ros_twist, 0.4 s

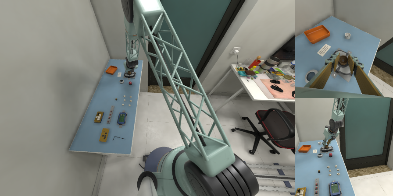R 948 477 75, 56 29 -78, 46 -89 0, 37. Camera 51 214 845, 56 3 -83, 5 -100 0

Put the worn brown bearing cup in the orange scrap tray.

twist: {linear: {x: -0.001, y: 0.000, z: 0.021}, angular: {x: 0.00, y: 0.00, z: 0.00}}
gripper: {position: 0.028}
